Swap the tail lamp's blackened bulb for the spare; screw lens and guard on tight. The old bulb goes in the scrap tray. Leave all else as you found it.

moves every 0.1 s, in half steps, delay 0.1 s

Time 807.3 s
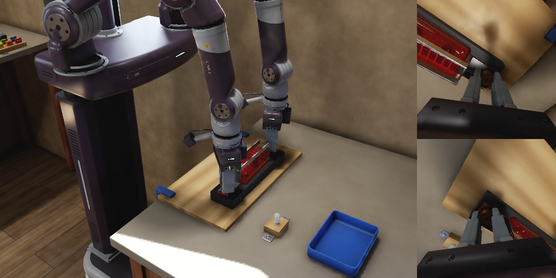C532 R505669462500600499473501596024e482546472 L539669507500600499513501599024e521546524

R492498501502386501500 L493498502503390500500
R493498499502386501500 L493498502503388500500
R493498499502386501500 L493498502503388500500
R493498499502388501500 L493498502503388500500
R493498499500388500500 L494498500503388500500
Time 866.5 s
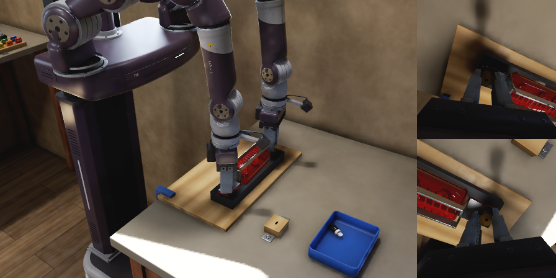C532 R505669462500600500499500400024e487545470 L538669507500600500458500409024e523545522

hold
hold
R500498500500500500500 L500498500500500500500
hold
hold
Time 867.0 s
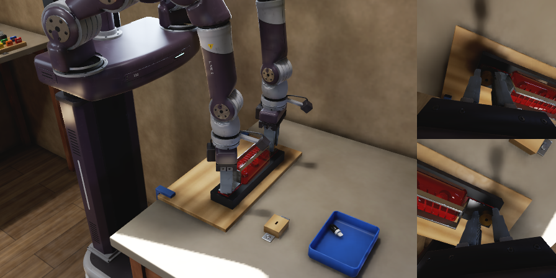C532 R505669462500600500497500400024e487545470 L538669507500600500457500410024e523545522

hold
R499498502 L499498502500500500500
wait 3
R499498502500500500510 L499498502500500500510
R498498499500500500509 L500498500500500500509
L500500500500498500500
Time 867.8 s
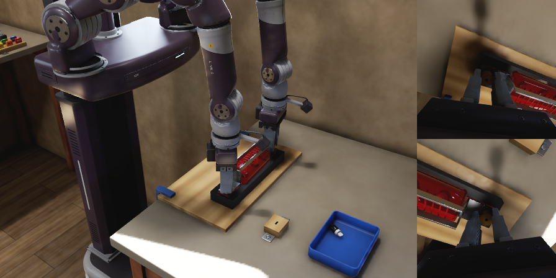C532 R505669462500600500497500400026e487545470 L538669507500600500456500410026e523545522

R498500499500498500500 L500500500
hold
R499498502500480500500 L498498499500480500500
R499498502501448498500 L497498500501448498500
R499498502501418498500 L499498502501418498500
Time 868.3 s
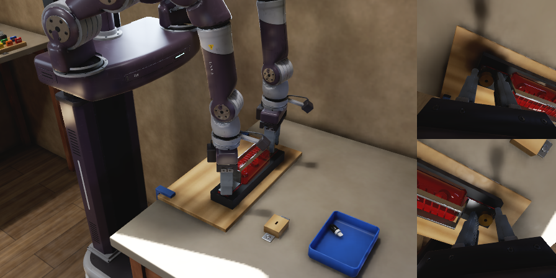C532 R505669462500600500503500400033e487545470 L539669507499600500462500407033e524545522

R497498500500400500500 L499498502501400498500
R497498500500390500500 L497498500501390498500
R499500502501388498500 L497498500501388498500
R499500502501388498500 L499498502501388498500
R499498502500388500500 L499498502501388498500
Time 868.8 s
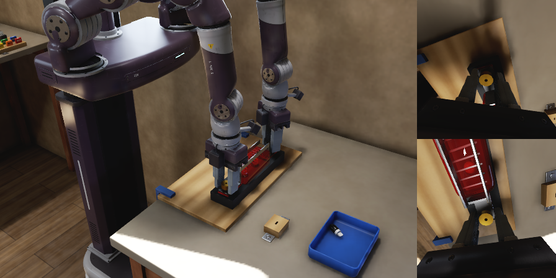C532 R505669462500600500581500441033e486545470 L539669507500600500550500413033e523545522

R499498502500388500500 L499498502501388498500
R497498500501388498500 L497500500501388498500
R497498500501388498500 L498500499501388498500
R498498499500388500500 L498498499501388498500
R500498500500388500500 L499498502501388498500
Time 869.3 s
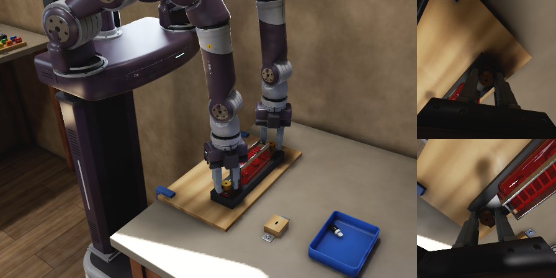C532 R505669462501600500591499541033e486545470 L539669507500600500600500500033e523545522

R499498502502388501500 L499498502501388498500
R499500502500388500500 L499498502500388500500
R497500500501388498500 L499498502500388500500
R499498502501388498500 L499498502501388498500
R499498502500390500500 L497498500501388498500
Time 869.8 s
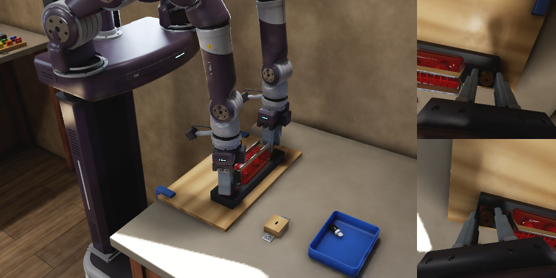C532 R505669462500600500510500599033e486546470 L539669507500600500550500587033e523545522

R497498500500388500500 L497498500501388498500
R497498500500388500500 L499498502501388498500
R499498502501388498500 L499498502501388498500
R499498502501390498500 L499498502501390498500
R498498499500388500500 L498498499501390498500
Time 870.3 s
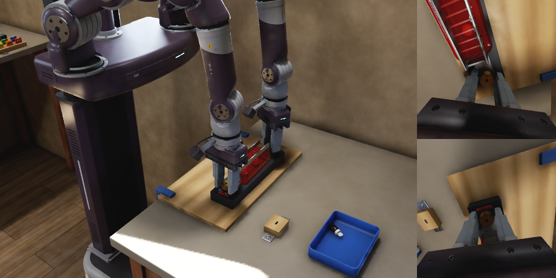C532 R505669462500600500419500559033e486546470 L539669507500600500450500587033e523545522

R498498499500388500500 L498500499501388498500
R499498502501388498500 L499500502500388497500
R499498502501390498500 L499498502500388497500
R499498502501396498500 L499496502501396498500
R499500502501410498481 L499498502501412498481
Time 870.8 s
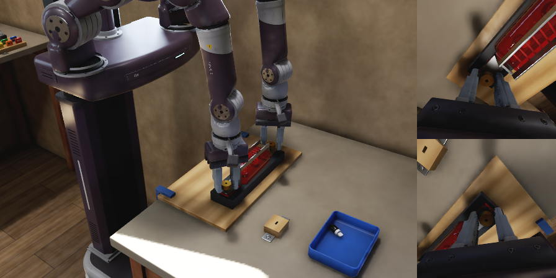C532 R505669462499600500408500460033e486546470 L539669507500600500400500500033e523545522

R497500500498460499500 L498498499500460500500
R497500500498526499500 L500500500500524500500
R497500500500576500500 L500500500498574499500
R497500500500602500500 L500500500497602500500
R497500500499610502500 L500500500499612502500
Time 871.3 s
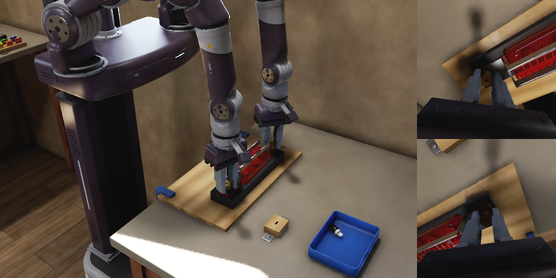C532 R505669462500600500414500449024e486546470 L539669507500600500401500488025e523545522

R497500500499612502500 L500500500499614502500
R497500500499612502500 L498500499499614502500
R497500500499612502500 L498500499499614502500
R497500500499612502500 L498500499500614503500
R499500502502612501500 L498500499500612503500
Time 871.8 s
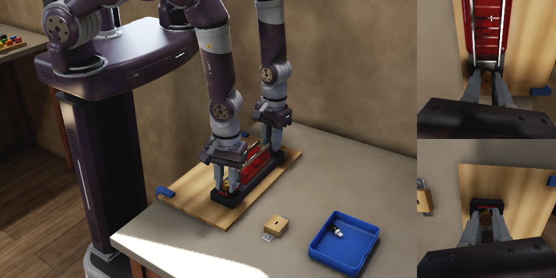C532 R505669462500600500413500549024e485546470 L539669507501600500440501580025e523545522

R500500500500612500500 L500500500500612503500
R500500500500612500500 L500500500500614503500
R500500500500612500500 L500500500499612502500
R498500499499612502500 L498500499499614502500
R498500499499612502500 L498500499499614502500
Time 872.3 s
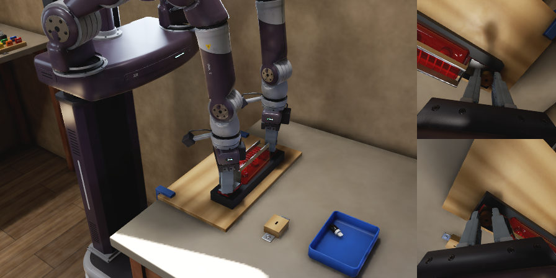C532 R505669462500600500498500600024e485546470 L539669507500600500538500593025e523545522

R498500499500612500500 L500500500499614502500
R498500499500612500500 L500500500499612502500
R498500499499614502500 L500500500499614502500
R498500499499612502500 L500500500499614502500
R498500499499612502500 L500500500499614502500
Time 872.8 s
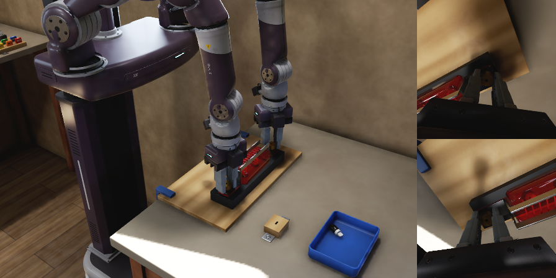C532 R505669462500600500585500552024e485546470 L539669507500600500599500514025e523546522

R498500499499612502500 L500500500499614502500
R498500499499612502500 L500500500499612502500
R497500497499612502500 L500500500499612502500
R497500497499612502500 L500500500499612502500
R497500497499614502500 L500500500499614502500
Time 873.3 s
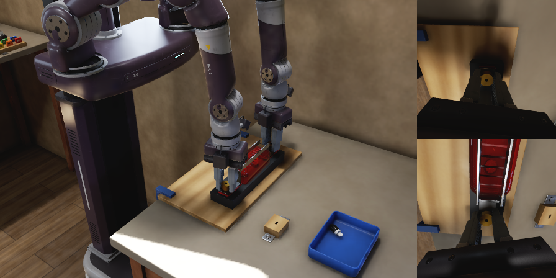C532 R505669462500600500588500453024e485546470 L538669507500600500561500421025e523546522

R497500497499612502500 L500500500499614502500
R497500497499604502500 L500500500499604502500
R497500497499590502500 L500500500500590500500
R496500499499560502500 L500500500500562500500
R496500499499526502500 L500500500500528500500
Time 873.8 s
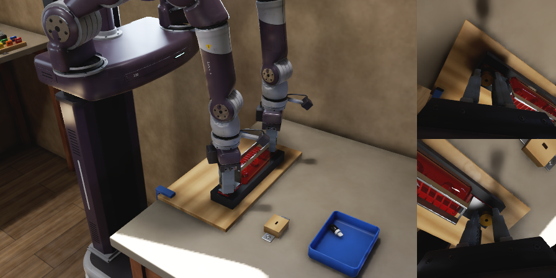C532 R505669462500600500510500401024e485546470 L538669507500600500469500405025e523546522

hold
hold
R497498500500500500500 L497498500
hold
hold
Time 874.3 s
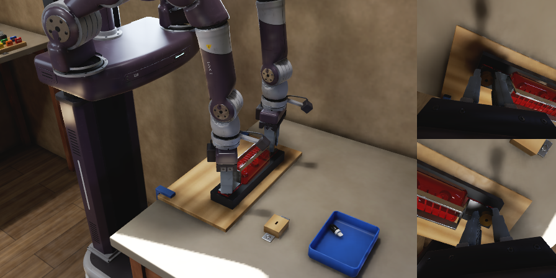C532 R505669462500600500498500400024e485546470 L538669507500600500458500409025e523546522

hold
R497500500500466500510 L500498500500468500510
R497500500500432500509 L500500500500432500509
R498500499500408500500 L498500499501408498500
R498498499500396500500 L497498500501396498500
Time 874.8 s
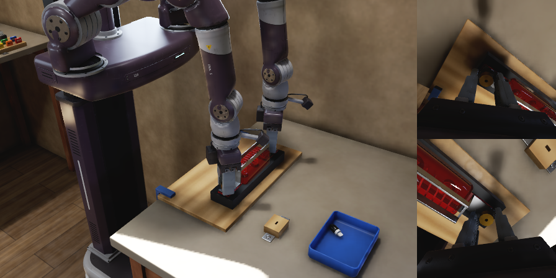C532 R505669462500600500530500405033e485546470 L539670507499600500490500401034e524546522

R497498500501390498500 L499498502501390498500
R499498502501388498500 L499498502501388498500
R500498500500388500500 L497498500501388498500
R500498500500388500500 L497498500501388498500
R499498502501388498500 L499500502501388498500
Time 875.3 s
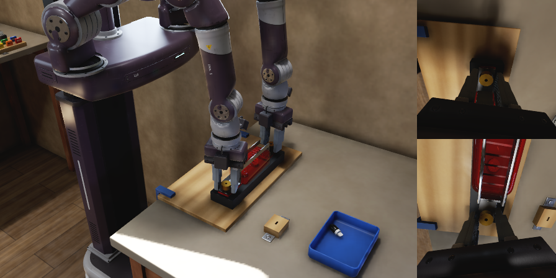C532 R505669462500600500597500477033e485546470 L539669507500600500580500440034e524545522

R497498500501388498500 L499500502501388498500
R497500500500388500500 L499498502501388498500
R499500502500388500500 L497498500501388498500
R499498502500388500500 L497498500501388498500
R497498500500388500500 L500498500500388500500
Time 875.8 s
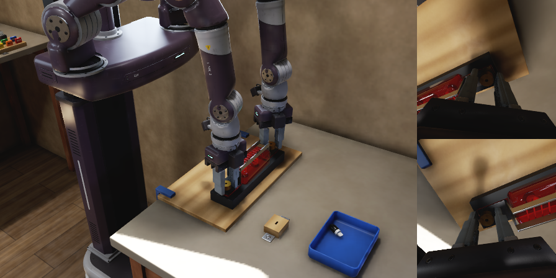C532 R505669462500600500569500573033e485546470 L538670507500600500592500539034e523546522

R497498500500388500500 L500498500500388500500
R499498502500388500500 L499498502501388498500
R499498502500388500500 L499498502501388498500
R497500500500388500500 L497498500501388498500
R497500500503388500500 L497498500501388498500
